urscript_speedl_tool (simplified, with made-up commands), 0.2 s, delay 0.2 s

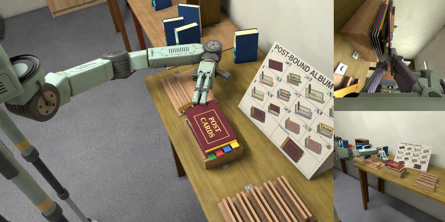R -1 726 740, -28 9 -96, 3 -99 -10, 4. Camera 817, -11 71 70, 99 15 0

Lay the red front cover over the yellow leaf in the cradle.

speedl(in_tool([0.010, 0.007, 0.018, -0.05, 0.00, 0.03]), a=5)
rq_move(255)
